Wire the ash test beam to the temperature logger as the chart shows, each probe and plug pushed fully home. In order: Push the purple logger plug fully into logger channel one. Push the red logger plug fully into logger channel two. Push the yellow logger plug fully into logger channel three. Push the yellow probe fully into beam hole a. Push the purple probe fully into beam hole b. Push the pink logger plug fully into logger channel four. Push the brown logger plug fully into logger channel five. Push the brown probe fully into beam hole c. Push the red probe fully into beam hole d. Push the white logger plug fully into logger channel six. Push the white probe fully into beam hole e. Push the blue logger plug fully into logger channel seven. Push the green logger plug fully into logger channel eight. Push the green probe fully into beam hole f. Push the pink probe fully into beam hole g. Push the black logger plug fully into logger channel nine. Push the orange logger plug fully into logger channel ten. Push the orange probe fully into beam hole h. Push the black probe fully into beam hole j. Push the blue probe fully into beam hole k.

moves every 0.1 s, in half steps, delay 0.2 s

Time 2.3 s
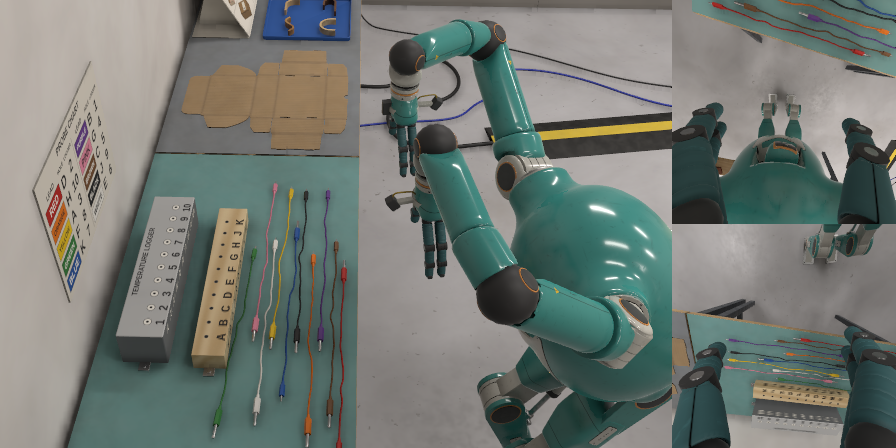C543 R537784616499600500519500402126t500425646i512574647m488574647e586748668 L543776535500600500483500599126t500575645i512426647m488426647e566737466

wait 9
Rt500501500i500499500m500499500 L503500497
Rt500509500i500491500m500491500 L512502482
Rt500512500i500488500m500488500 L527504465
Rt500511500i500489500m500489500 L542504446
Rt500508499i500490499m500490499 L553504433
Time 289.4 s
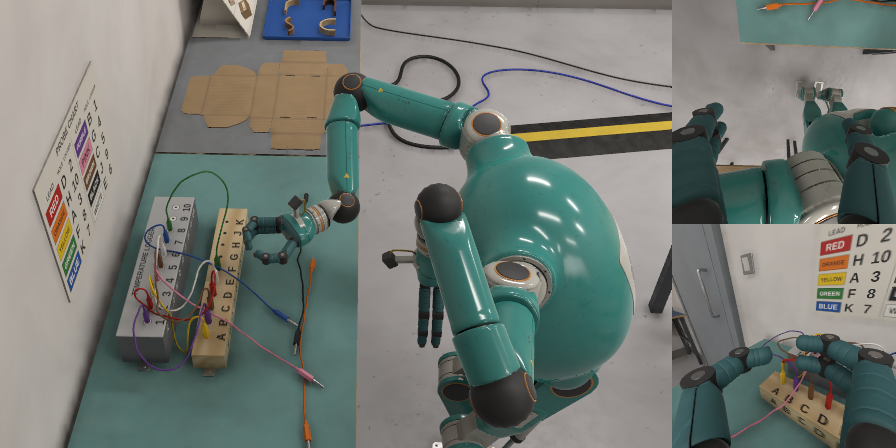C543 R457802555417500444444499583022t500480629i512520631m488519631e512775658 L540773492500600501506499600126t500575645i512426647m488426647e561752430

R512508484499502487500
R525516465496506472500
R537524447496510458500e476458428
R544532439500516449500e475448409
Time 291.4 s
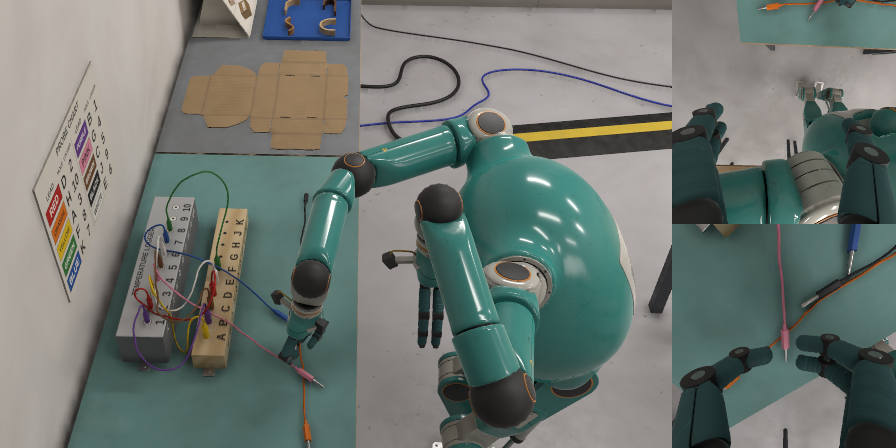C543 R483840518492599506559500580022t500480629i512520631m488519631e511780586 L540773492500600501506499600126t500575645i512426647m488426647e561752430

hold
hold
hold
hold
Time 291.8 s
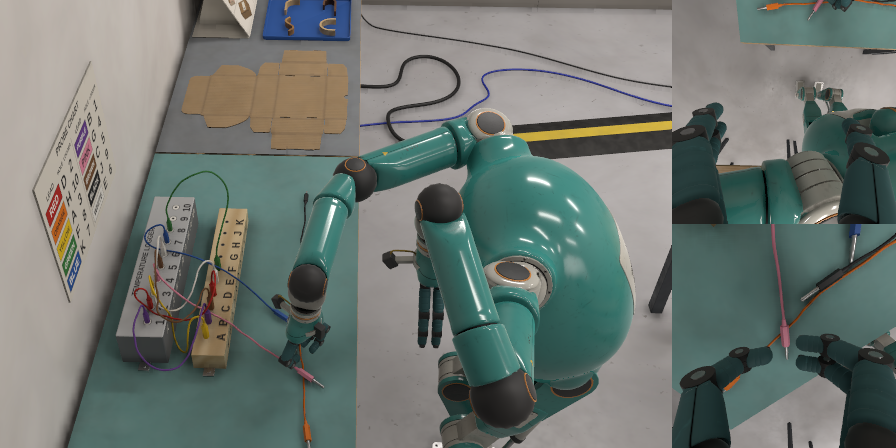C543 R484841518493600506561500580022t500480629i512520631m488519631e511781585 L540773492500600501506499600126t500575645i512426647m488426647e561752430

hold
R498500501
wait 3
R502526500503498503500
R502552499504496507500
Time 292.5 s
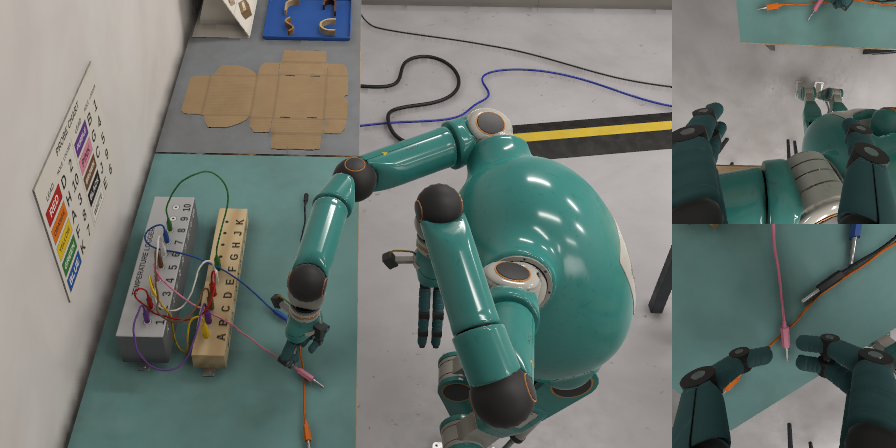C543 R483841518493600505561500580022t500480629i512520631m488519631e511781586 L540773492500600501506499600126t500575645i512426647m488426647e561752430

R500566498504496507500
R498566500503498505500
R498552500
R498532501
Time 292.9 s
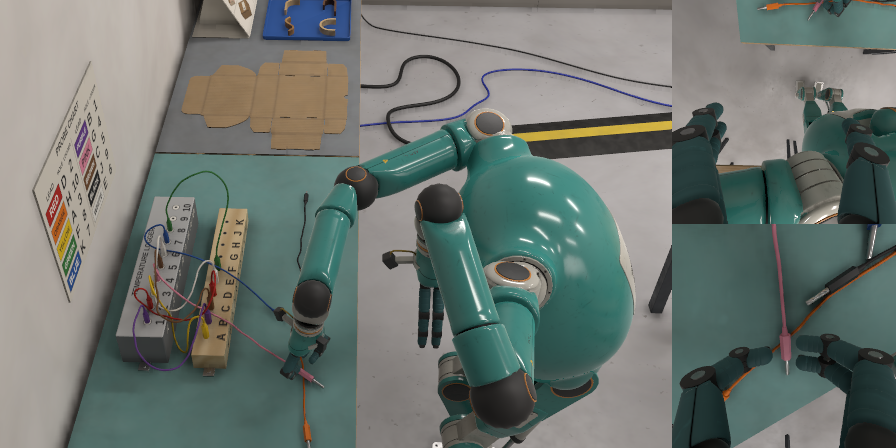C543 R483854518489599508559500581022t500480629i512520631m488519631e512787584 L540773492500600501506499600126t500575645i512426647m488426647e561752430

R500514502
hold
hold
hold
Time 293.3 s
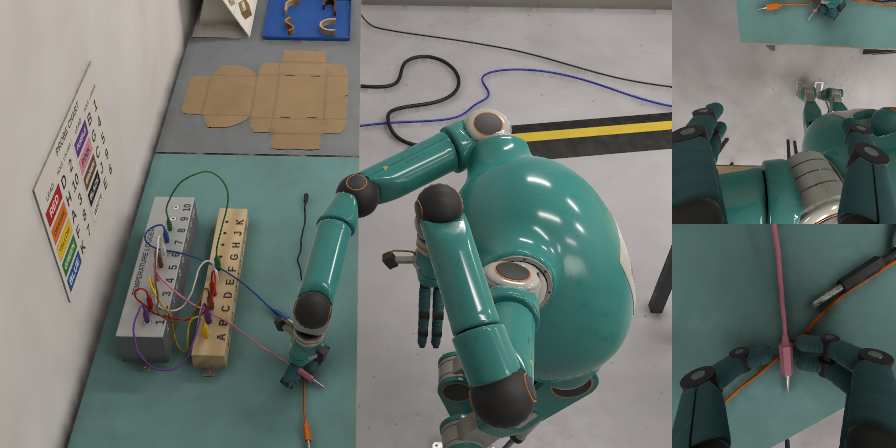C543 R483858518488599508559500581022t500480629i512520631m488519631e512790584 L540773492500600501506499600126t500575645i512426647m488426647e561752430

hold
R500502498t500504500i500495500m500495500
R502502499
R502502499t500504500i500495500m500495500
R502502499t500503500i500495500m500495500
Rt500503500i500495500m500495500
Rt500503500i500495500m500495500
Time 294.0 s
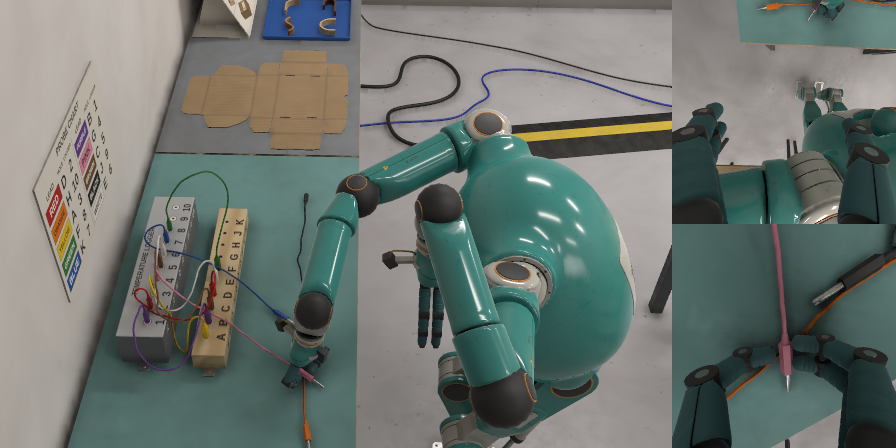C543 R483858518488599508559500581014t500484629i512515631m488515631e513790583 L540773492500600501506499600126t500575645i512426647m488426647e561752430

Rt500501500i500495500m500495500
Rt500506496i500494497m500495497
Rt500514490i500489492m500489493
Rt500515489i500489492m500489492
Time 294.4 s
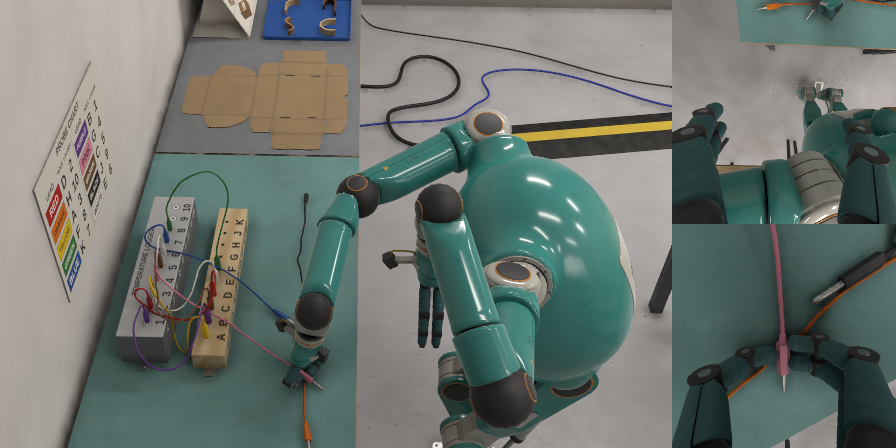C543 R484858517488599508559500581009t500485630i512511631m488511631e513790583 L540773492500600501506499600126t500575645i512426647m488426647e561752430

Rt500514492i500489494m500489494
Ri500488494
Rt500514491i500488493m500488493
Rt500514491
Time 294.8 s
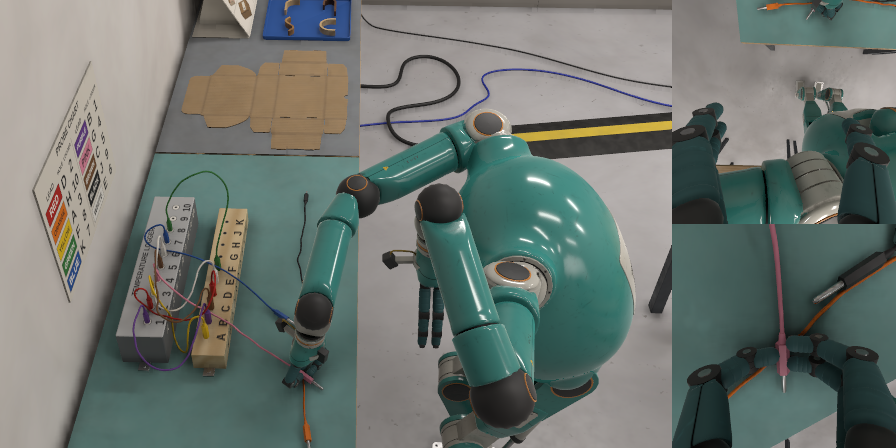C543 R484858517488599508559500581006t500487629i512510631m488510630e513790583 L540773492500600501506499600126t500575645i512426647m488426647e561752430

R498500500t500515490i500487492m500487493
R498492501e498488501
R499480504501498502500
R498462510498492508500t500516489i500486491m500486492
R496446516497486514500
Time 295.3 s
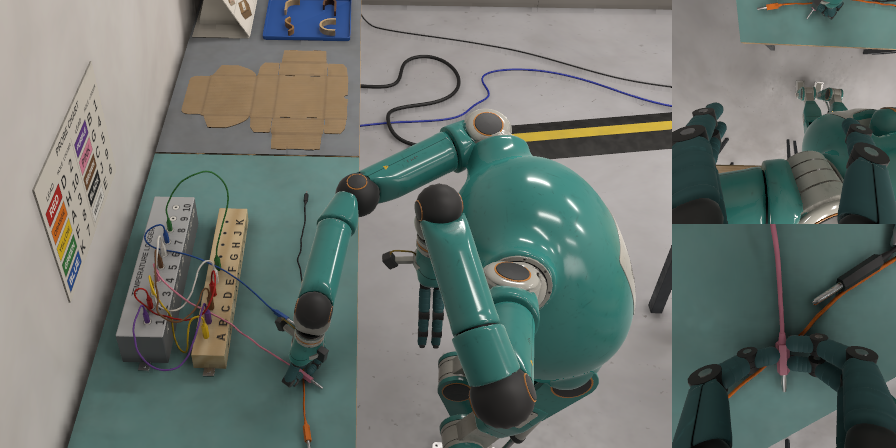C543 R483856518487599509558500581006t500487629i512510631m488510630e512788584 L540773492500600501506499600126t500575645i512426647m488426647e561752430

R492432525494476523500t500517488i500485490m500485491
R490428533490468533500
R486426542486464542500
R480426547482462547500t500518487i500484490m500484490
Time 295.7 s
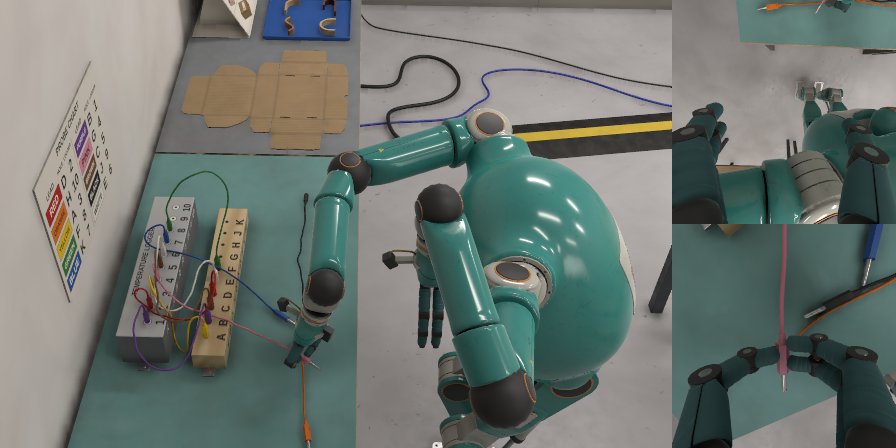C543 R481842523469595500543513589005t500487629i512510631m488510630e506779597 L540773492500600501506499600126t500575645i512426647m488426647e561752430

R477424552479466551500
R473424559475470554500
R470426565471474553500
R467426568469478552500
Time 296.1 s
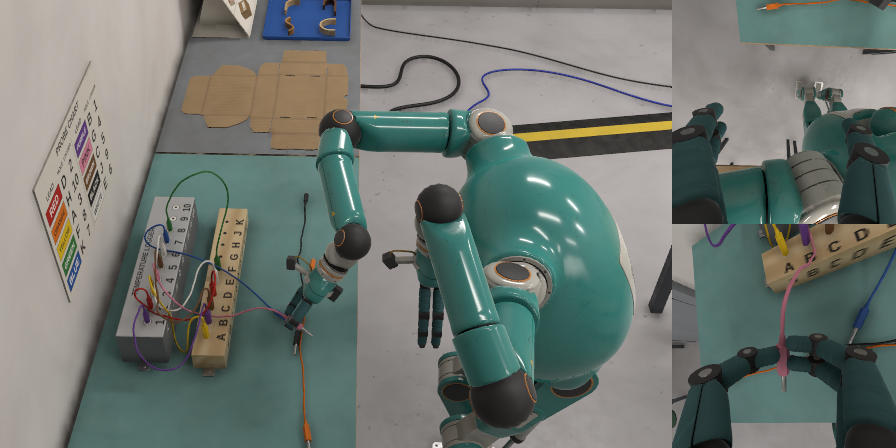C543 R475825534438575475509538592005t500487629i512510631m488510630e503769621 L540773492500600501506499600126t500575645i512426647m488426647e561752430

R461438575469484552500
R455450584469490552500
R448470594476494550500
R444488606482498549500
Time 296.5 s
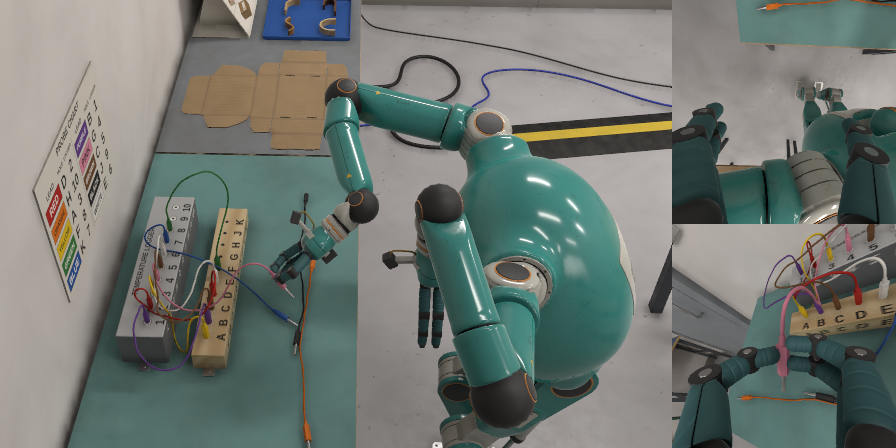C543 R467810550420538454479555581005t500487629i512509631m488510630e509772650 L540773492500600501506499600126t500575645i512426647m488426647e561752430

R442502611492500550500
R442510613502500550500i500484488m500483489
R444520612515498547500
R449534609527498542500
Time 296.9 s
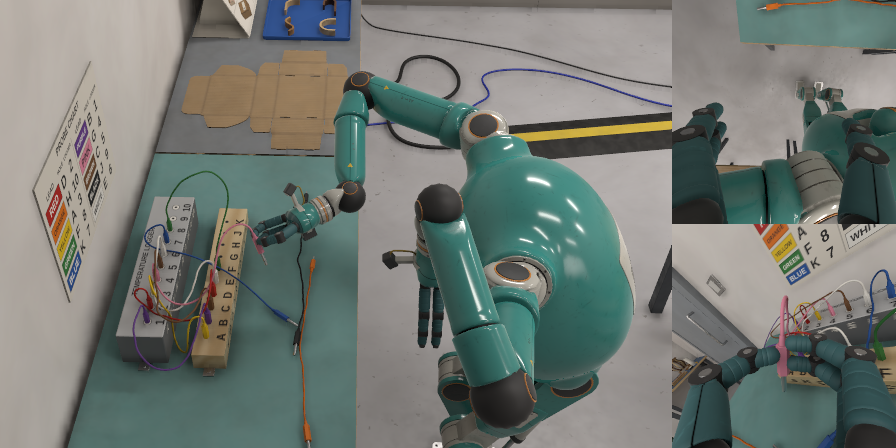C543 R455808574413504451459548577005t500487629i512509631m488510630e521784672 L540773492500600501506499600126t500575645i512426647m488426647e561752430

R458548599535496533500
R461560585539494526500
R459564558535492517500e512510509
R458560529529492509500
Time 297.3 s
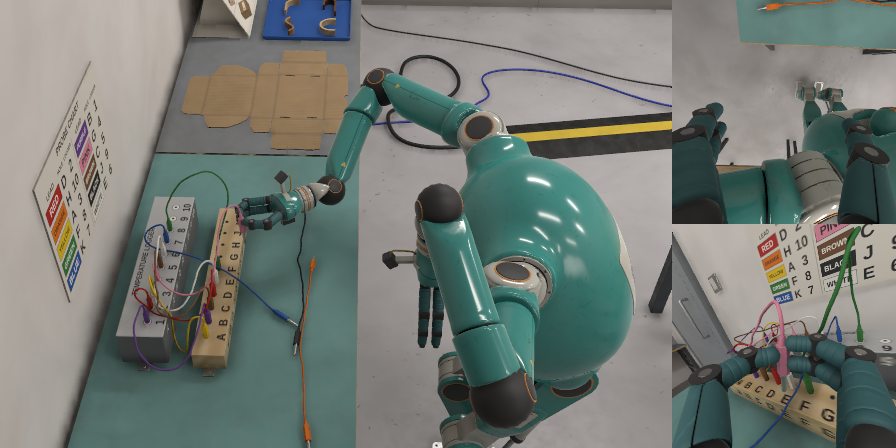C543 R445818595415495448448516584005t500487629i512509631m488510630e531788683 L540773492500600501506499600126t500575645i512426647m488426647e561752430

R457548500519494505500
R459540484510498502500
R465524481504500501500
R477514484
